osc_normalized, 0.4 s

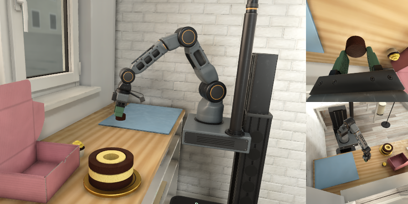R 501 214 139, 19 7 -98, -40 92 -1, 47. Base. Camera 85 1306 475, 21 -95 -23, -97 -23 5

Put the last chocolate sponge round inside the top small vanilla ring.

[-0.178, 0.582, 0.036, 0.000, -0.003, 0.255, 0.00, 0.000, 0.000, 0.000]
